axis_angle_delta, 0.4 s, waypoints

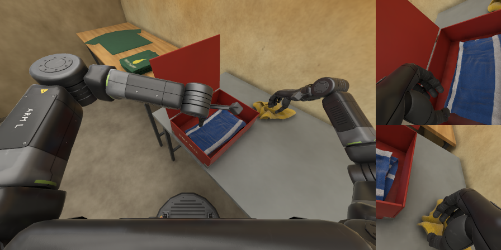R 543 -452 134, 0 0 -100, 95 31 0, 28, tips 15 26 124, 21 68 126, 4 69 125, -12 69 122, -27 71 109. L 406 -58 203, 0 0 -100, -98 18 0, 28, tips 15 -25 125, 21 -69 126, 4 -68 125, -13 -69 121, -28 -71 109. Base. Head 0 52. Camera 79 -3 603, 60 0 -80, 0 -100 0

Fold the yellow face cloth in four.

right position: 1.9 -0.1 -3.8; rotation: -0.02 -0.01 1.00 6.1; gripper: 2.8; thumb: 0.0 0.1 0.0; index: 0.0 -0.1 0.0; middle: 0.0 0.0 0.0; ring: 0.0 -0.1 0.0; little: 0.0 -0.1 0.0
left position: 0.0 0.0 0.0; gripper: 2.8; thumb: 0.0 0.0 0.0; index: 0.0 -0.1 0.0; middle: 0.0 -0.1 0.1; ring: 0.0 0.0 0.0; little: 0.0 0.0 0.0
base: 0.0 0.0 0.0
head: 0.0 -0.1
